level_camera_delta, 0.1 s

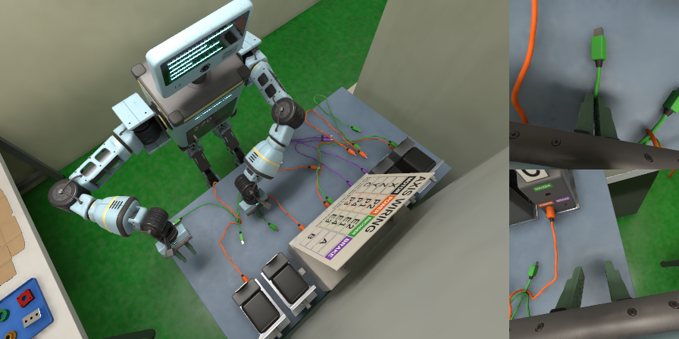R -311 1040 160, 32 87 -38, -76 0 -65, 31. L -54 1179 351, 21 94 -26, -79 0 -61, 4. Base. Camera 1198, -6 90 43, 100 7 0

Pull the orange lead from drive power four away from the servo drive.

R500500500 L489504488500509500522 B500500500
